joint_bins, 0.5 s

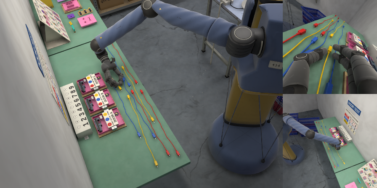R joints 80 121 -121 63 -67 87 51, 74 -951 26, 72 56 -41, 69 -59 42, 14, tips 0 -19 176, 15 18 178, -15 18 178. Torso joints 608. Base. Camera 1211 -521 1375, -61 -15 -78, -14 99 -8

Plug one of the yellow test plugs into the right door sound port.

135 133 134 135 122 117 130 25 128 128 128 128 128 128 128 128 128 128 128 128 128
